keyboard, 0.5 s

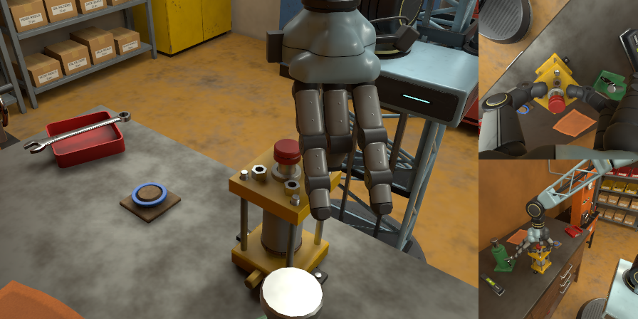R 96 310 448, 2 100 -8, 11 -8 -99, 31, tips 0 -31 160, 30 124 157, 0 24 160, -30 123 159. Base. Camera 1398, 0 58 81, 100 0 0

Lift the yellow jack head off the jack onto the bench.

> d5 r24 w1 x5 thumb 0 2 -1 ring 0 0 -1
